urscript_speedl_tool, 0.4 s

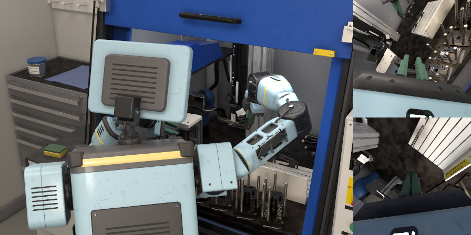R 276 857 1867, -10 94 32, 20 34 -92, 2. L -27 813 1715, 68 54 49, -7 72 -70, 19. Base. Camera 1083, -1 41 91, 100 2 0

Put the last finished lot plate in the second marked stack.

speedl(in_tool([-0.281, -0.022, -0.008, 0.35, -0.40, -0.56]), a=5) # right
rq_move(255) # right
speedl(in_tool([0.048, -0.034, -0.001, -0.25, 0.24, -0.18]), a=5) # left
rq_move(210) # left
set_base([0.000, 0.000, 0.000])
